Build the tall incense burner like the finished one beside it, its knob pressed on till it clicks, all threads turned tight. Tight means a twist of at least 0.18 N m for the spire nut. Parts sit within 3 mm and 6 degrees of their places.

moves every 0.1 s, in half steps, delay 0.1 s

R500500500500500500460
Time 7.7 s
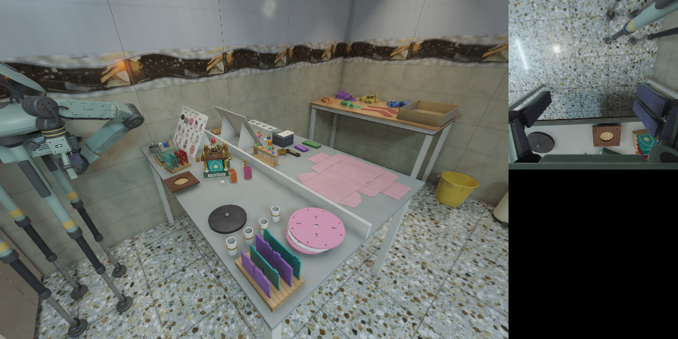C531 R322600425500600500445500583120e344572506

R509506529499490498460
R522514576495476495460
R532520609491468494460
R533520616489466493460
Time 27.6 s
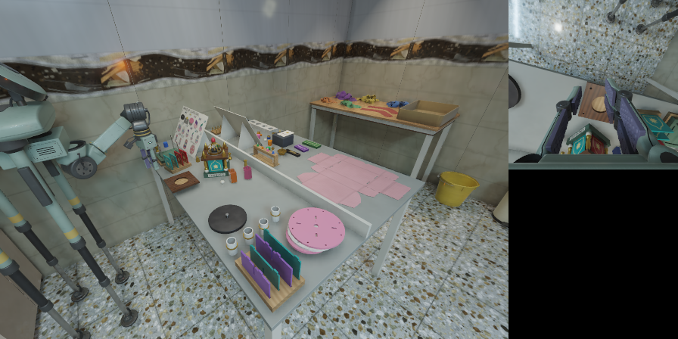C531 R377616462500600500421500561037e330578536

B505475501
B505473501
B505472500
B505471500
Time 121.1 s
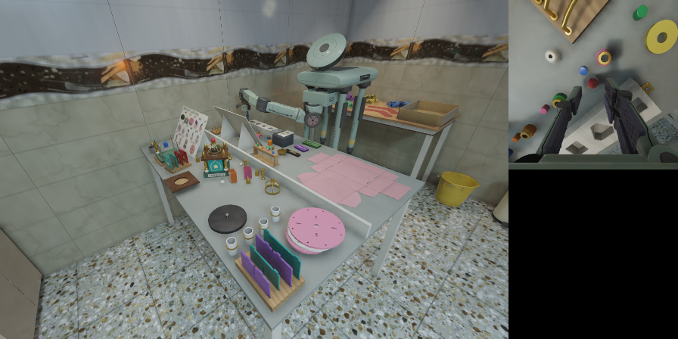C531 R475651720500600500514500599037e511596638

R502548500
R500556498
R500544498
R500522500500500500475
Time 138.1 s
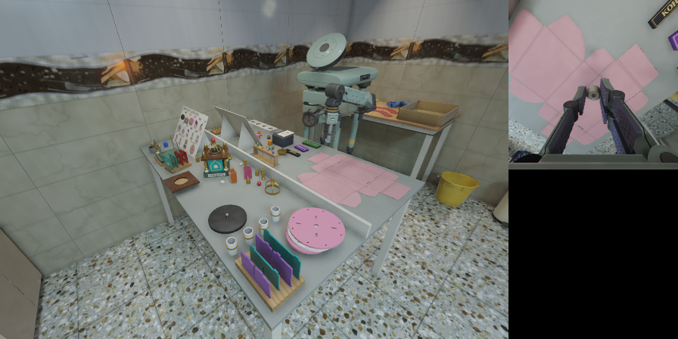C531 R594616517500600500514500599022e663584567

Re502516492
Re500528484
hold
hold
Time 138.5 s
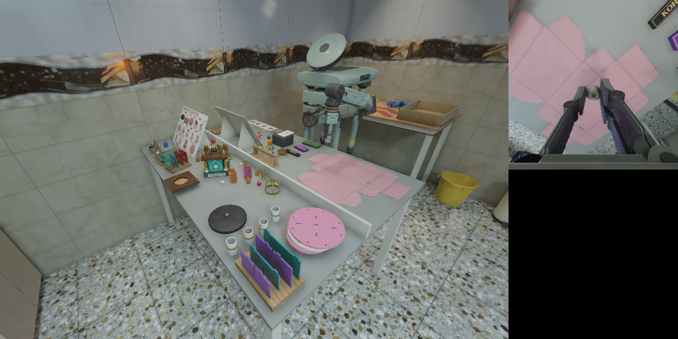C531 R594616517500600500514500599022e663587566

hold
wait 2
B499501500
B499503500
B499506500
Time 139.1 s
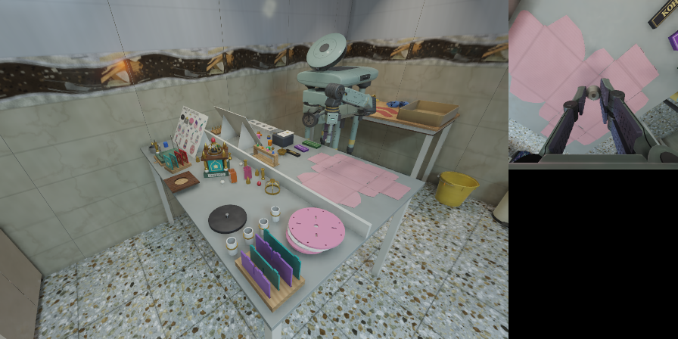C531 R594616517500600500514500599022e663588565

B498508500
B498510500
B497512500
B497514500
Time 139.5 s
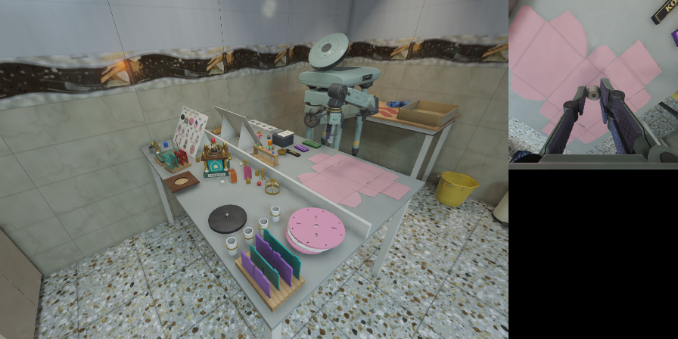C531 R597616514500600500514500599022e665588563

B496516500
B496518500
B496520500
B495521501
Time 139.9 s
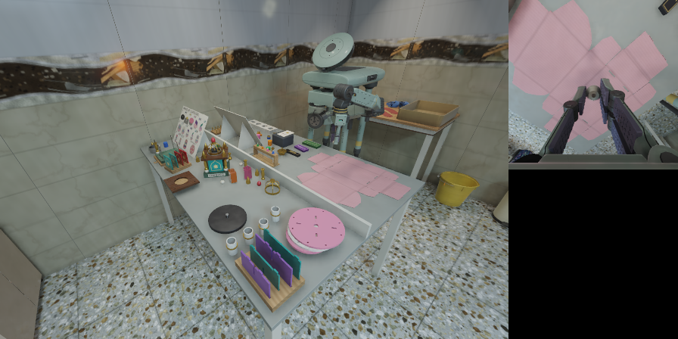C531 R603616509500600500514500599022e671588558

B494524501
B494525500
B494527500
B494529500
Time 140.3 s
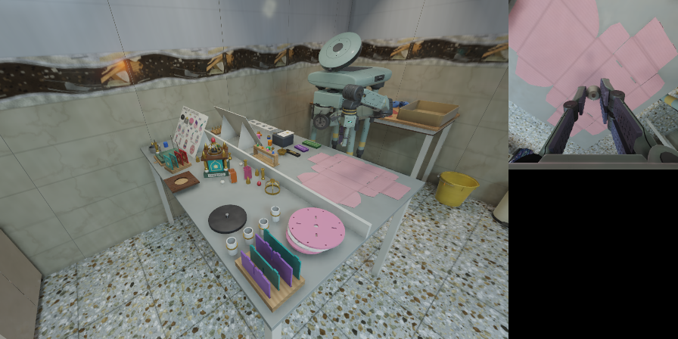C531 R611616502500600500514500599022e679588552

B493530500
B493533500
B492534501
B492536501
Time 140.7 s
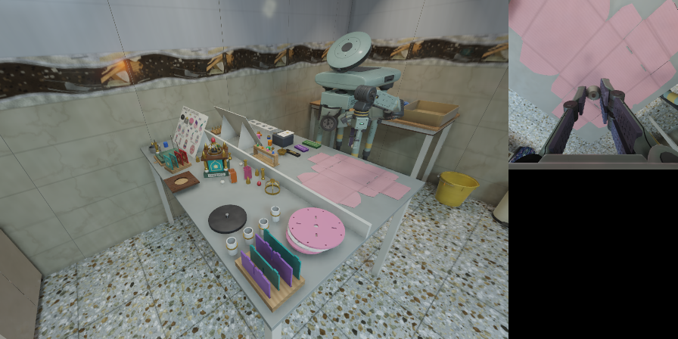C531 R622616493500600500514500599022e689588543

B492536500
B492537500
B491538500
B491540501
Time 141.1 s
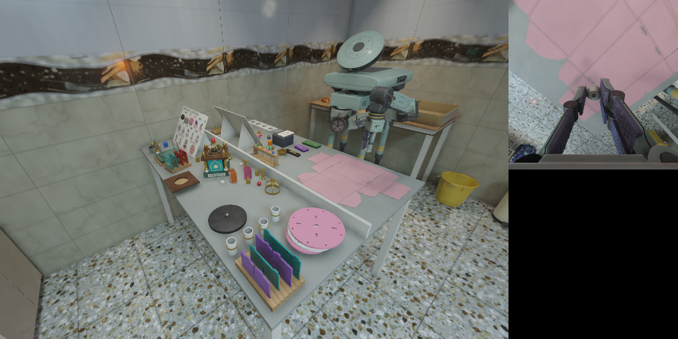C531 R634616483500600500514500599022e701588533

B491542500
B491542500
B490543500
B490543501
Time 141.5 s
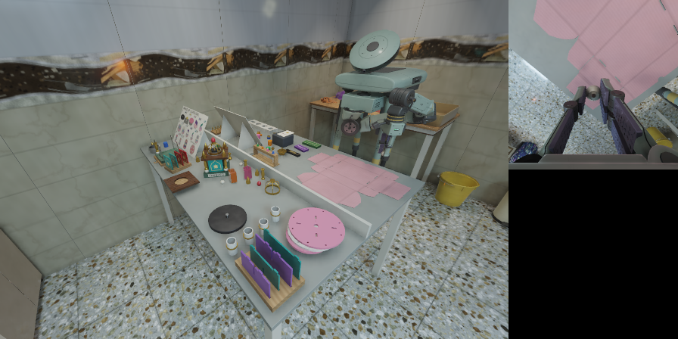C531 R649616470500600500514500599022e716588520

B490544501
B490545500
B489546500
B489546501
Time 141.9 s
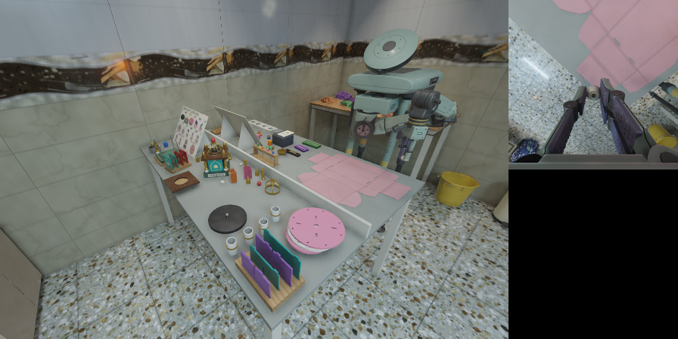C531 R664616458500600500513500599022e731588508

B489547501
B490547500
B490547500
B489547500
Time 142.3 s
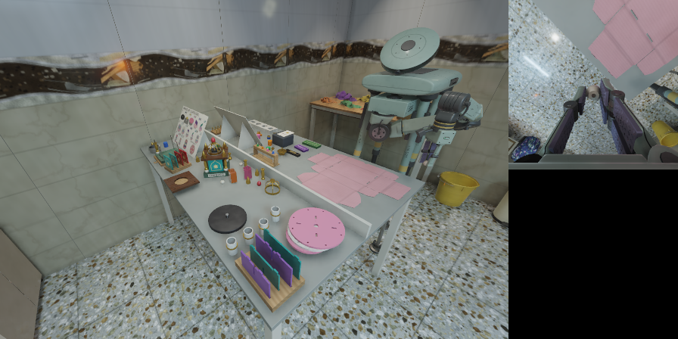C531 R680616444500600500513500599022e747588495

B489547501
B490545501
B490546500
B490546500
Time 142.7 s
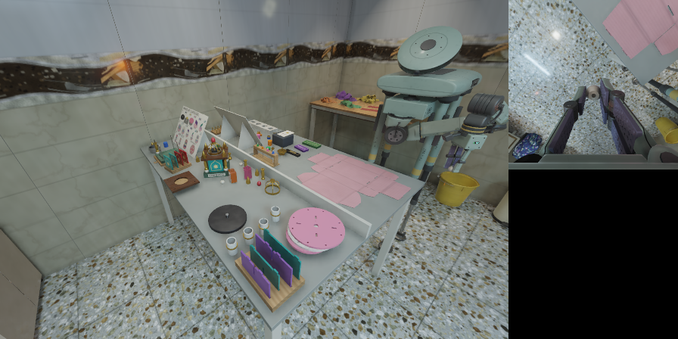C531 R694616433500600500513500599022e763588481

B490545501
B490544501
B490544500
B490543500
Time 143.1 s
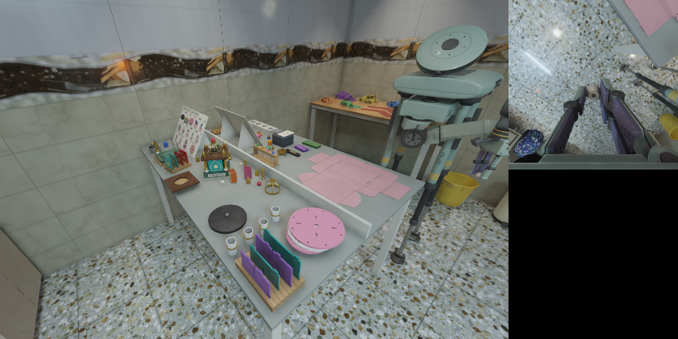C531 R712616418500600500513500599022e778588468

B490543500
B491541500
B491540501
B491538501
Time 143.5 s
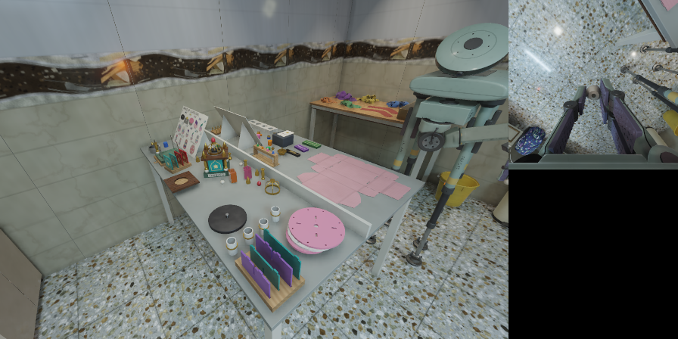C531 R727616406500600500513500599022e793588456

B491538500
B492537500
B492536500
B492534500
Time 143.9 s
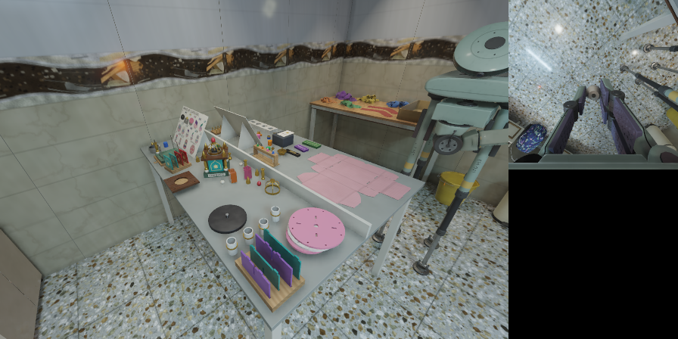C531 R738616396500600500513500599022e806588445

B493531500
B493530501
B494529501
B494527500
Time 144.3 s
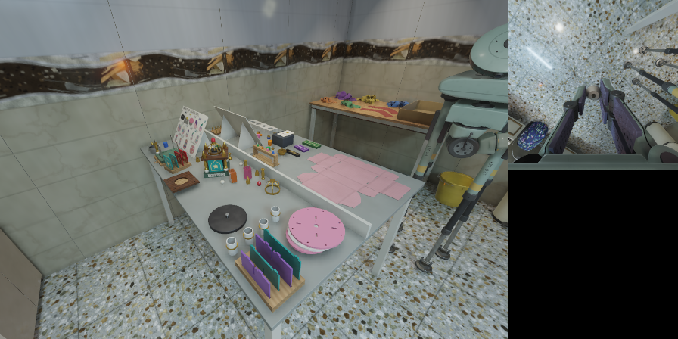C531 R751616386500600500513500599022e817588436

B494526500
B494524500
B495522500
B496520500
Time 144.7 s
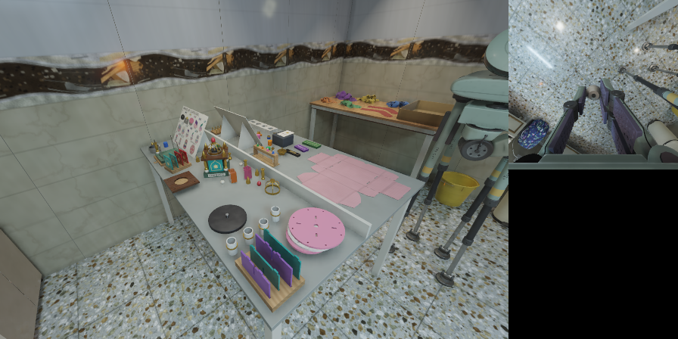C531 R759616379500600500513500599022e826588429

B496518500
B496516500
B497514500
B498512501
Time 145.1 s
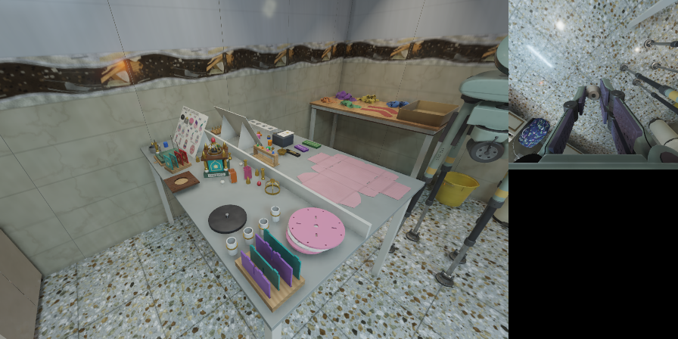C531 R765616374500600500513500599022e833588424

B498510501
B498507500
B498505500
B499503500
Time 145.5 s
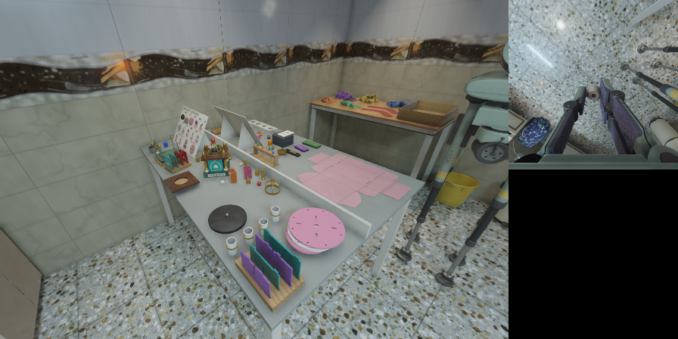C531 R769616371500600500513500599022e836588421

B500502500
B503504500
B509509500
B515515500
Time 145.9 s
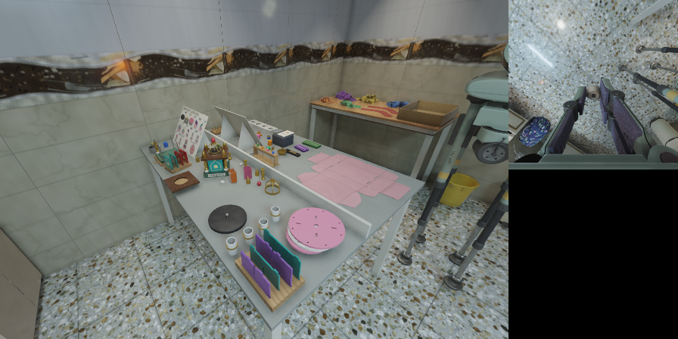C531 R769615370500600500513500599022e837588420

B521521499
B527527499
B531531500
B535534500
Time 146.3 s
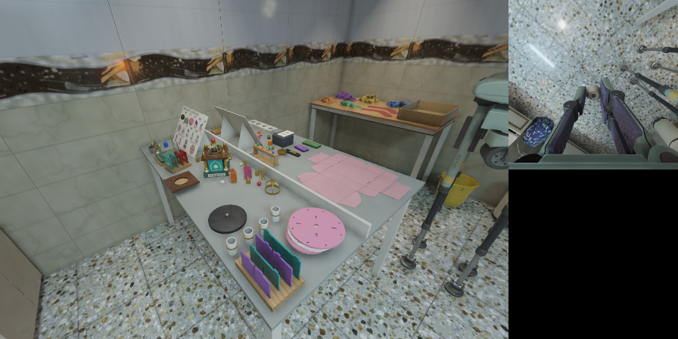C531 R767616356500600500513500599022e835588407

B538537499
B540540499
B541542500
B541542500
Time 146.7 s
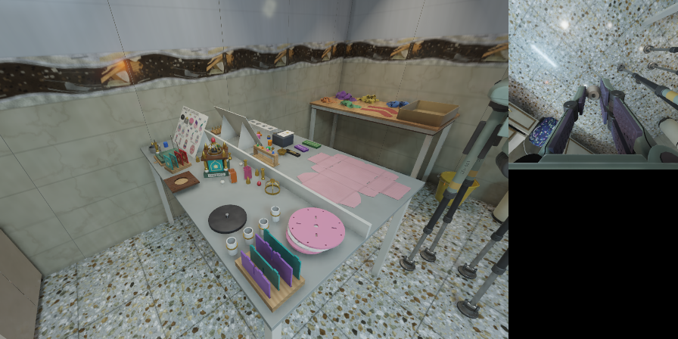C531 R764616333500600500513500599022e832588385

B540540499
B538538499
B537536500
B533533500
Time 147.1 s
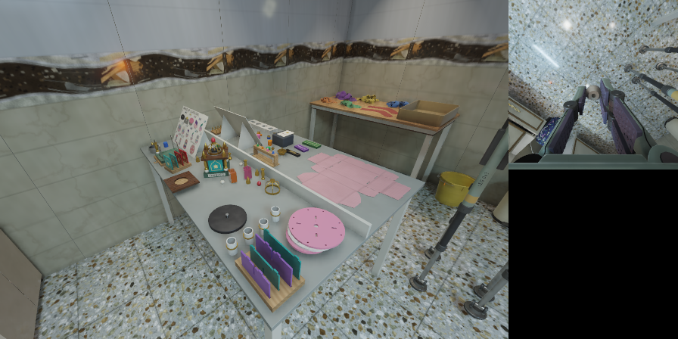C531 R760616309500600500513500599022e829588360

B529529500
B524523499
B518517500
B511512500
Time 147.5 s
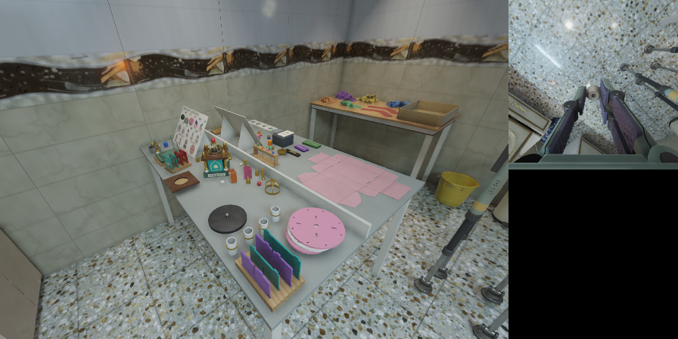C531 R758616292500600501513499599022e826588342

B505506500
hold
hold
hold
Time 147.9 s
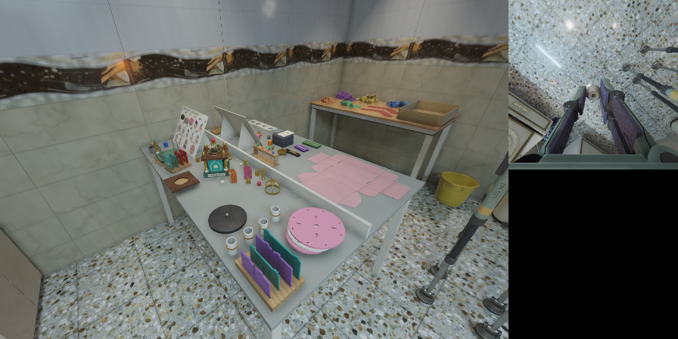C531 R758616289500600500513500599022e826588338

hold
hold
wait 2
B502500500
B506500500
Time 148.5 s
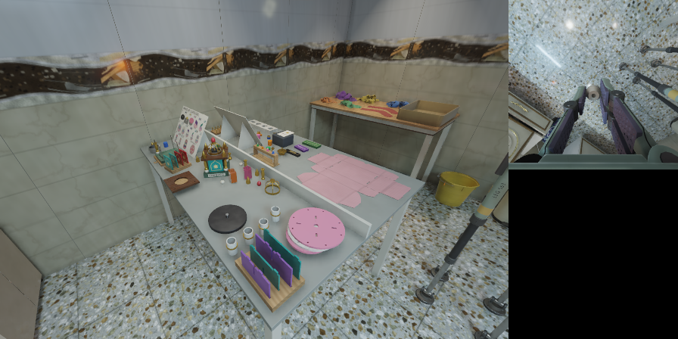C531 R758616289500600500513500599022e826588338

B511500500
B515500500
B519500500
B523500500
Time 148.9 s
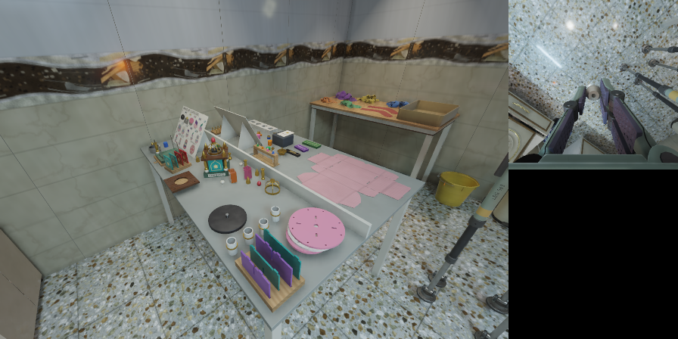C531 R754616287500600500513500599022e823588336

B527500500
B530500500
B533500500
B538500499
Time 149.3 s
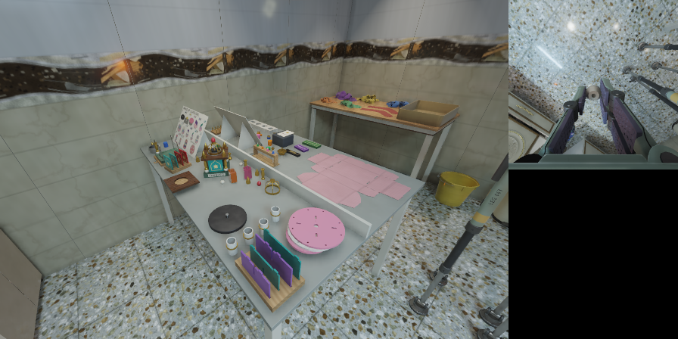C531 R744616279500600500513500599022e814588329

B542500499
B544500500
B548500500
B551500500
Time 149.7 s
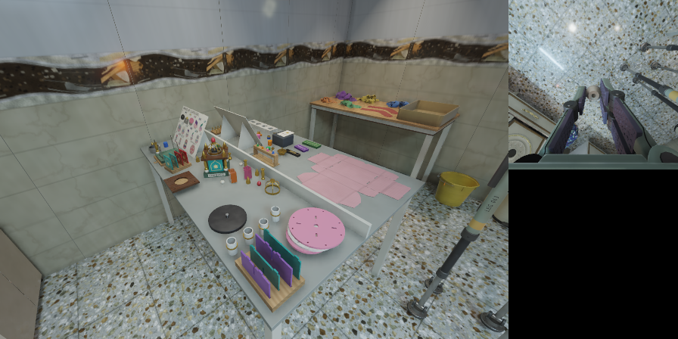C531 R729616268500600500513500599022e799588318

B555500500
B556500500
B559501499
B560501499
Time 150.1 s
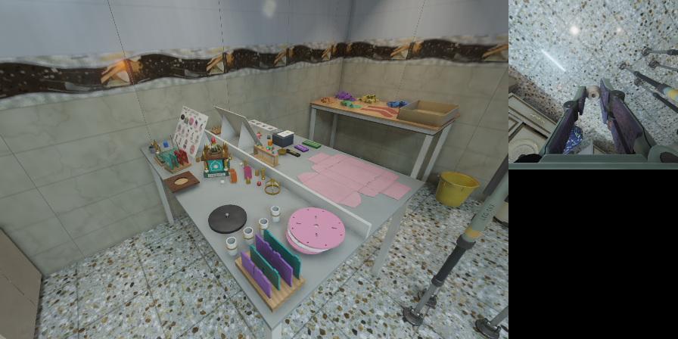C531 R710616253500600500513500599022e781588304

B564500500
B566500500
B569500500
B569500499
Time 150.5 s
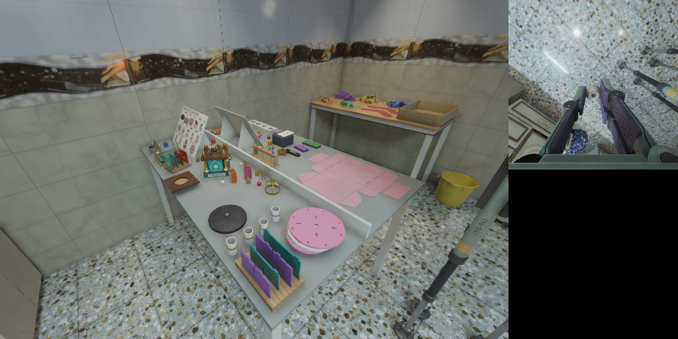C531 R687616236500600500513500599022e759588287

B570500500
B572500500
B574500500
B575500499
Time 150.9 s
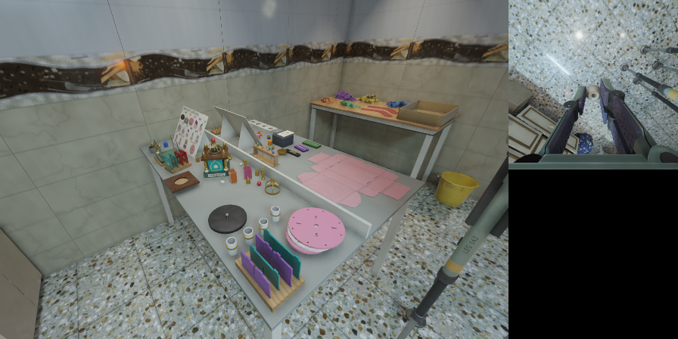C531 R666616220500600500513500599022e734588268

B574500499
B575500500
B578501500
B577501499
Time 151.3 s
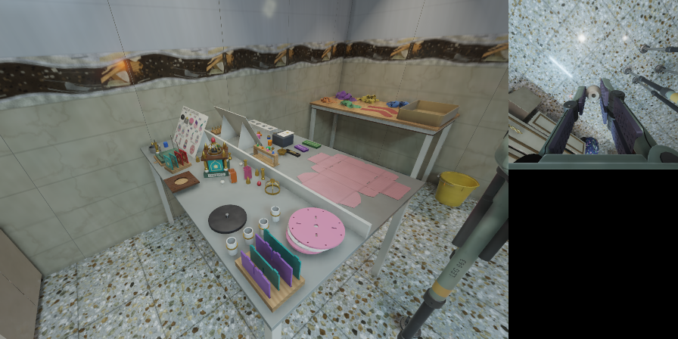C531 R636615197500600500514500599022e708588249

B576500499
B575500500
B575500500
B574500500
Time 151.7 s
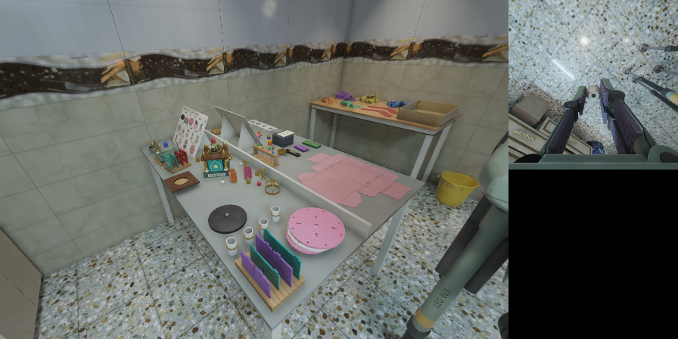C531 R610616177500600500514500599022e681588228

B573500499
B571500499
B571500500
B570500500
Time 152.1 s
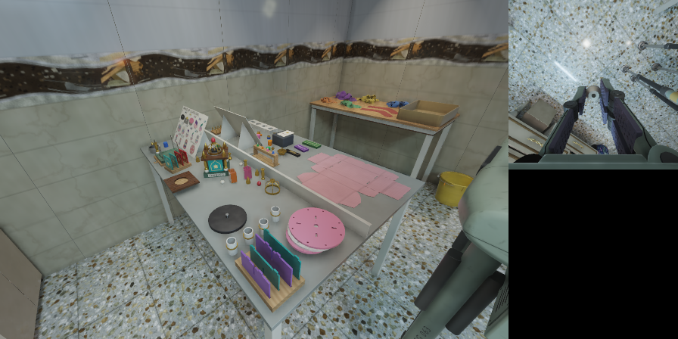C531 R584615158500600500514500599022e656588209

B566500500
B564500499
B563500499
B560501500
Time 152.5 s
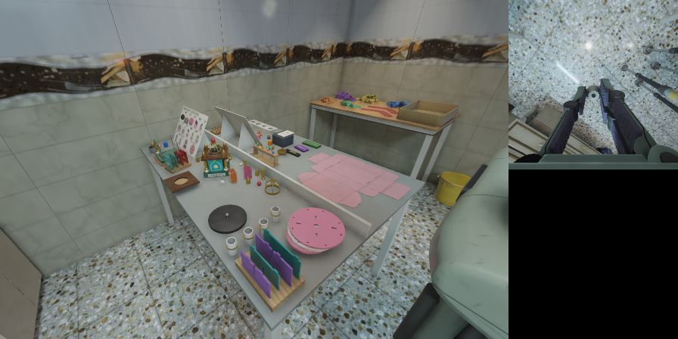C531 R561616141500600500514500599022e632588191

B558501500
B554500500
B552500500
B548500500
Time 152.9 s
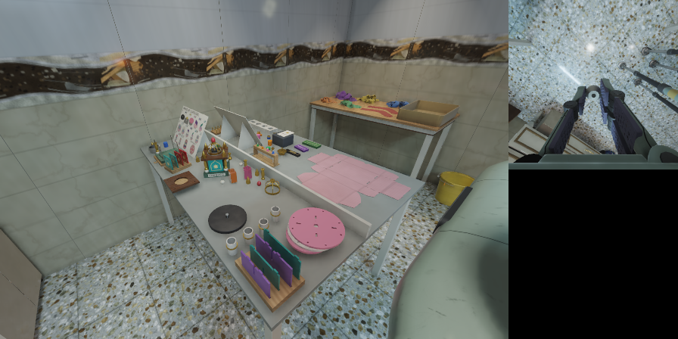C531 R541616126500600500514500599022e612588176

B546500499
B542500499
B538500500
B535500500
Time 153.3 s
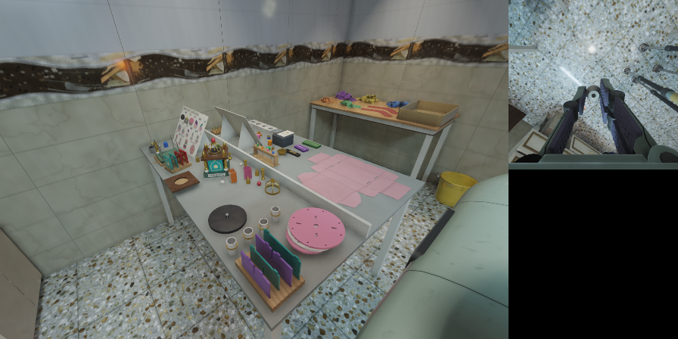C531 R525616114500600500514500599022e596588164

B532500500
B528500500
B524500500
B519500500
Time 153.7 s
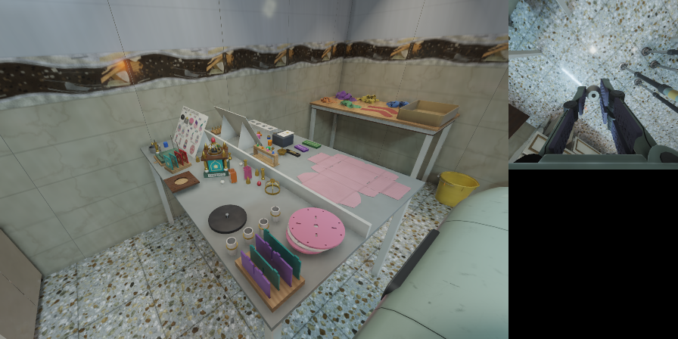C531 R515616106500600500514500599022e585588156

B515500500
B511500500
B508500500
hold
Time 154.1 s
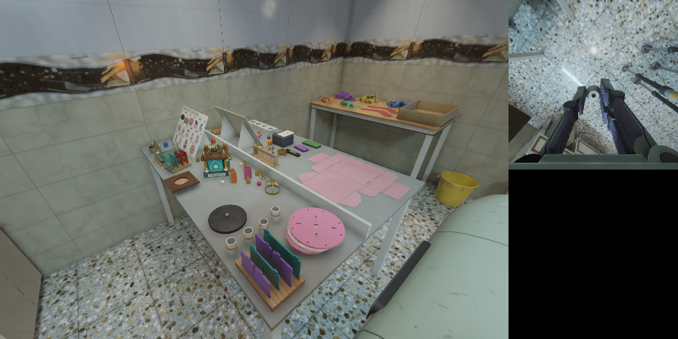C531 R510616103500600500514500599022e579588151

B502500498
B505500493
B509500486
B514500479
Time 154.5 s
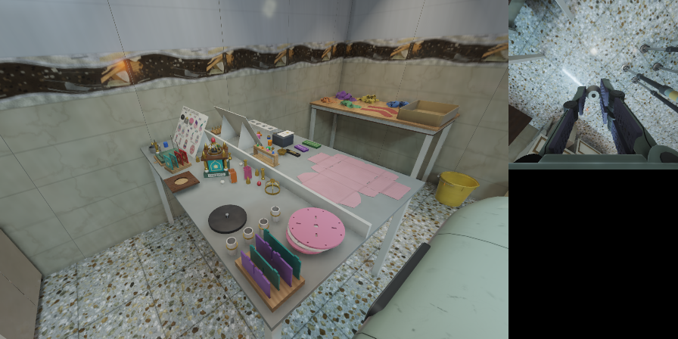C531 R507616103500600500516500599022e577588150

B518500473
B522499467
B526499461
B529499456
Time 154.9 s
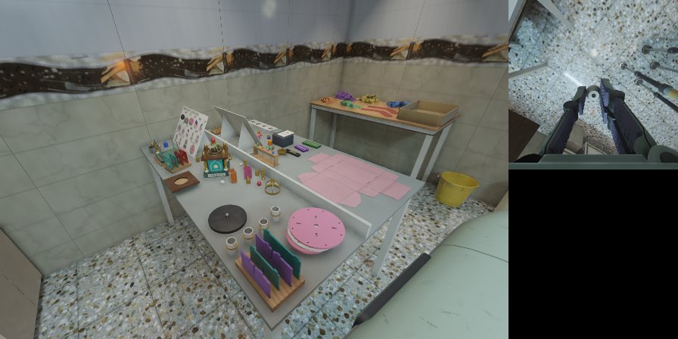C531 R488616103500600500524500597022e564588145

B533499451
B536498445
B540498439
B542497435
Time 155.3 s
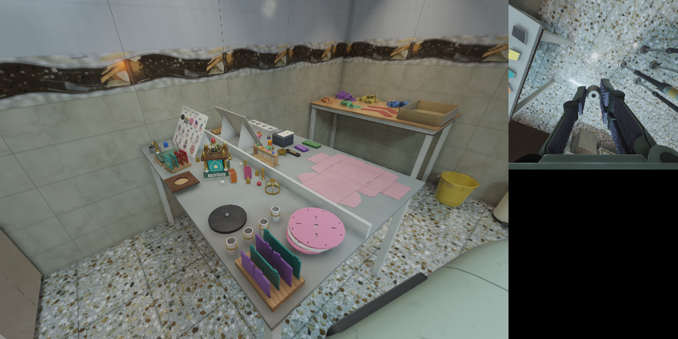C531 R456616107500600500539500592022e538588137

B545497431
B547497428
B548497427
B550496424
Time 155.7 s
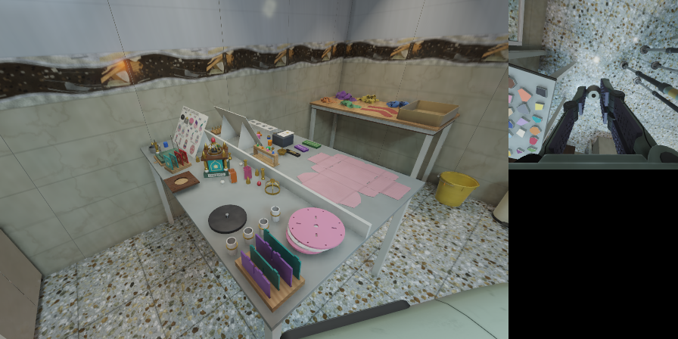C531 R413616122500600500557500582022e501588134

B553496420
B552496420
B552496419
B554496418
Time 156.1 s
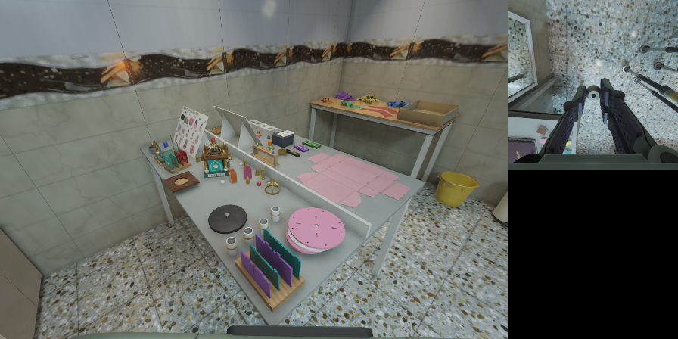C531 R370616148501600500575499566022e459588139

B554496417
B553496419
B552496421
B552496421
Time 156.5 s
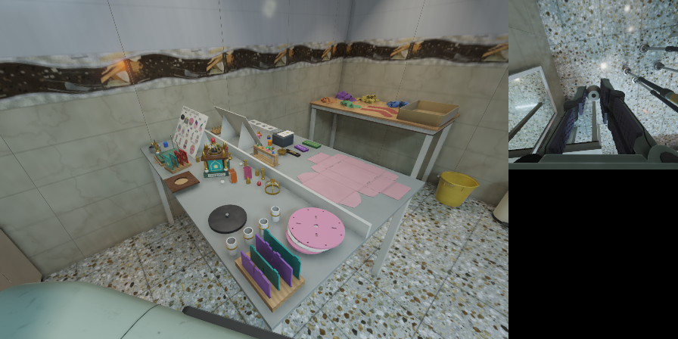C531 R333616186500600500589500545022e417588155

B550497424
B549497425
B547497427
B544497433
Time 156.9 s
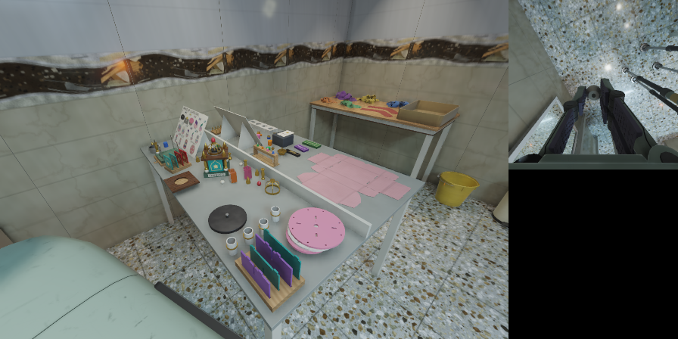C531 R308616229501600500597499523022e382588179

B542497435
B538498442
B536498445
B532499451
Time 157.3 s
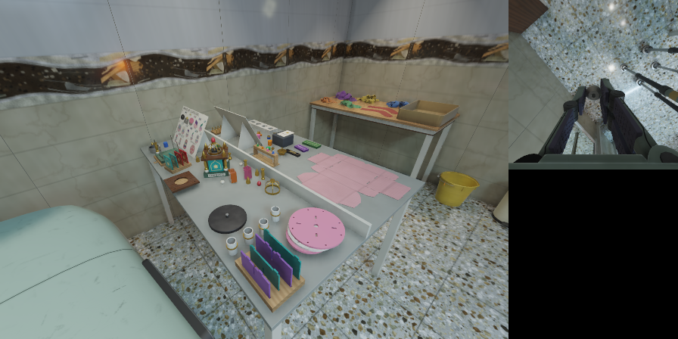C531 R296616267500600500600500505022e358588205

B528499457
B525499462
B522499467
B518500473
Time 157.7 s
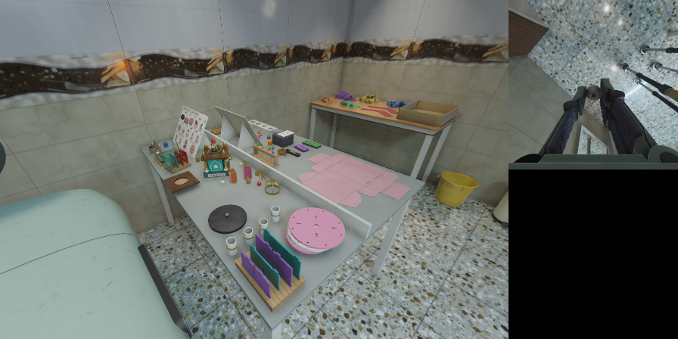C531 R291616293500600500600500492022e345588226

B513500480
B508500487
B504500494
B505500499
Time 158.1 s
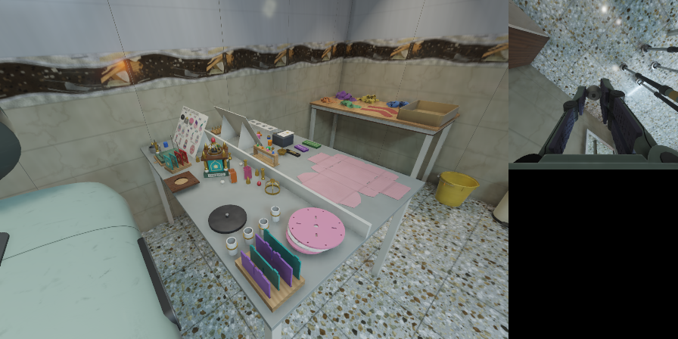C531 R291616305500600500599500486022e339588236

B513500500
B526500500
B539500500
B550500500
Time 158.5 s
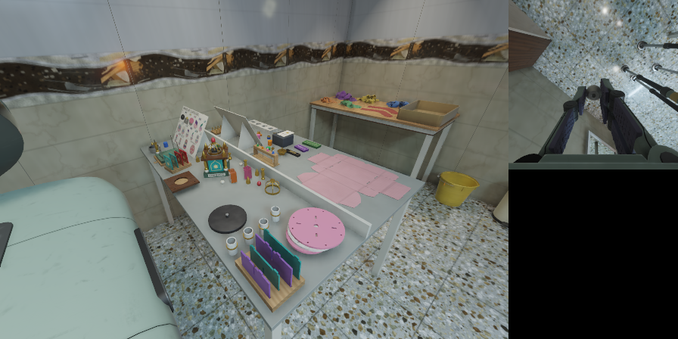C531 R286615311500600500599500486022e336588240

B557500499
B562500499
B564500500
B562500500
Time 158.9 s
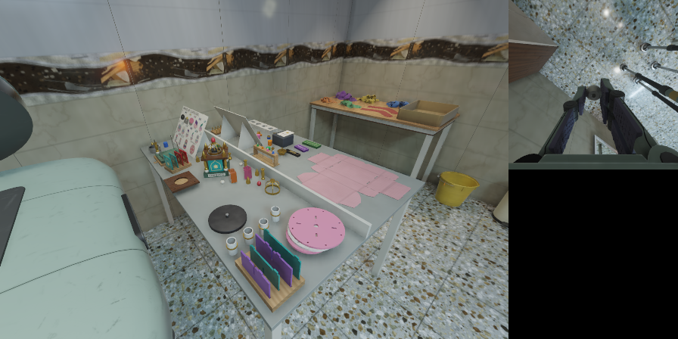C531 R271616331500600500599500486022e322588260

B558500500
B551500500
B541500500
B528500500
